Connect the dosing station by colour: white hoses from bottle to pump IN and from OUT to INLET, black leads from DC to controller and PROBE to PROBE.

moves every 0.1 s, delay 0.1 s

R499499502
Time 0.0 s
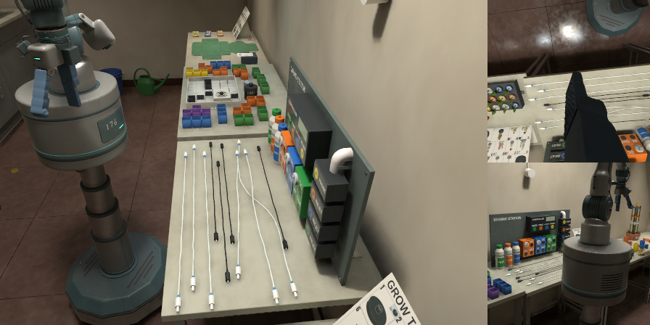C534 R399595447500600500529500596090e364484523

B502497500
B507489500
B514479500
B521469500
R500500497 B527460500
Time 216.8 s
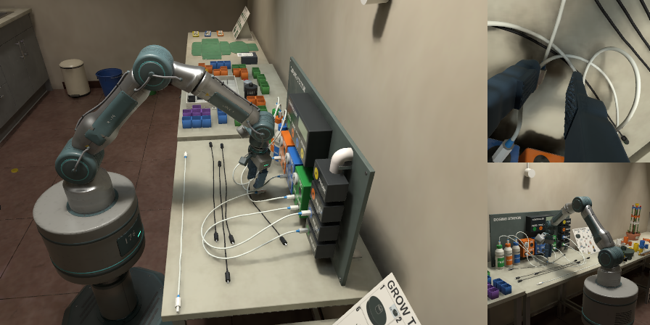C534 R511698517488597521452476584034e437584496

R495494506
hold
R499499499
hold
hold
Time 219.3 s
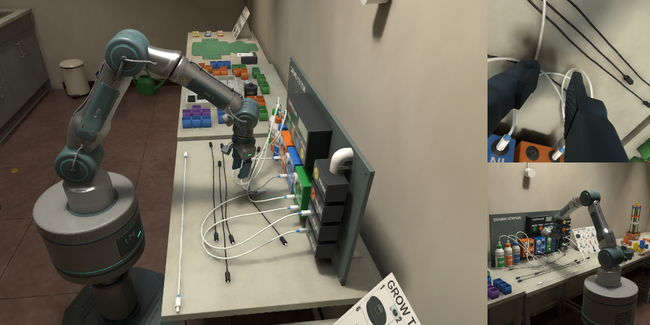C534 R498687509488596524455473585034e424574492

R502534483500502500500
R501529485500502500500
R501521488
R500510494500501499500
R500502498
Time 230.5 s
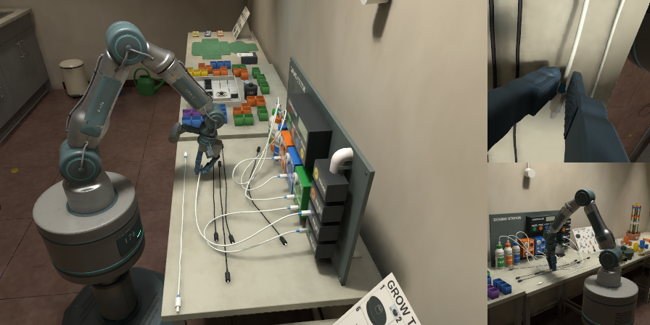C534 R459706533473596500404473499012e418573510

R499513508
R499513504
R499510501501500499510
R499505499501500500506
hold
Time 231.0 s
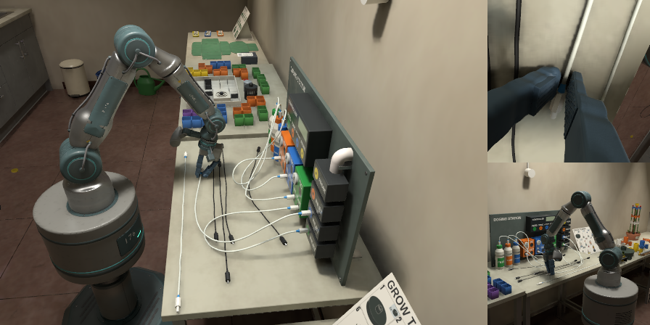C534 R459713537473596500404473499012e422576513

R499499500
R500499500
R501493500
R502486499500500499517
R502481499
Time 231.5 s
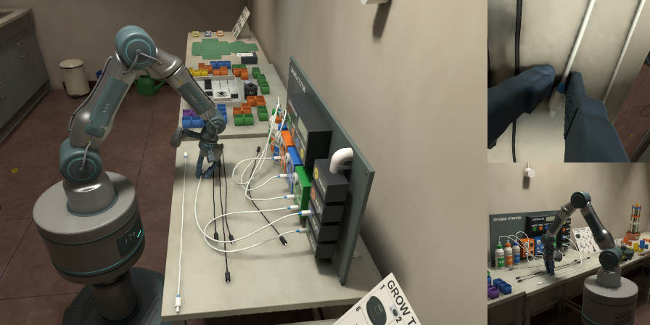C534 R460713537473596500404473499018e422576513

R502480500
R502482500
R501486499
R500492499
hold
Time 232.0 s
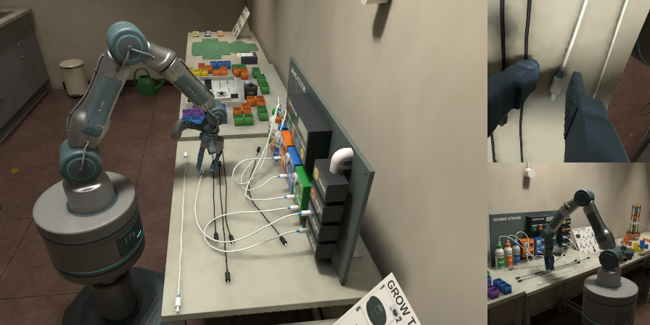C534 R461704537474596500404474499035e417573511

hold
hold
hold
R497508500500502501483
R496517500500503501500
R495518499500503500500
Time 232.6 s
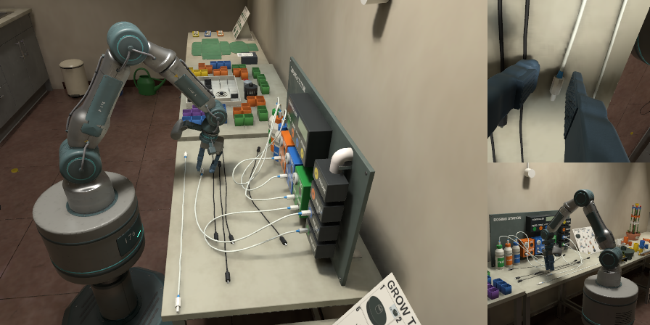C534 R461708537473596500404473501019e419575512

R495515499500502500500
R495512500
R496510500
R497506499
R499503499
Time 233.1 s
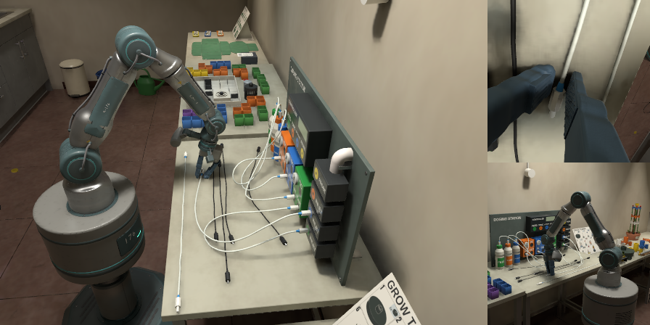C534 R459714537472596501404472503017e422577513

hold
hold
R499502499500500500492
R499502499500500500492
R499502499500500500492
R499502499500500500494
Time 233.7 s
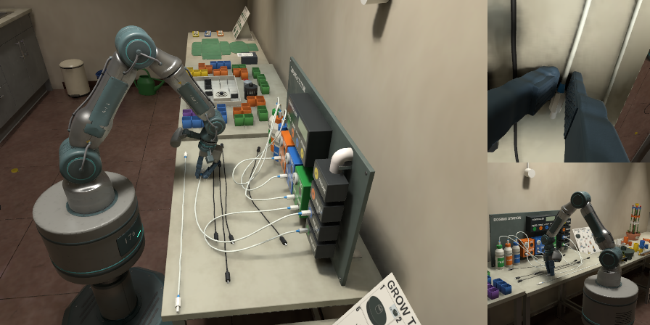C534 R459714537473596501404473503012e423577513

R499502499500500500494
R499502499500500500494
hold
hold
R499496499
R499487499
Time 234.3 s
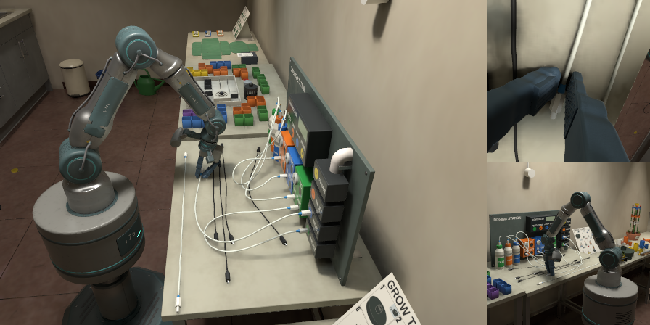C534 R459714537472596501404472503012e423577513

R498480499
R498478500
R499484500
R499492499
hold
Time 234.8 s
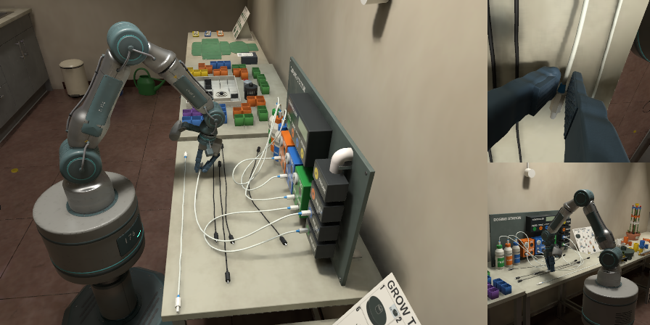C534 R459706537473596501404473503012e418573511

hold
hold
R502489497500504499500
R505478493499509498500
R508469489499513497500
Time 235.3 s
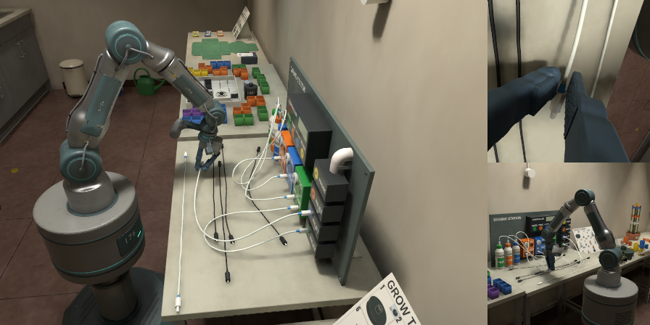C534 R460703536473596502404473507012e417573510

R511465487498516497500
R513463484498517497500
R514464482498517497500
R516466480498517496500
R518469477498517496500
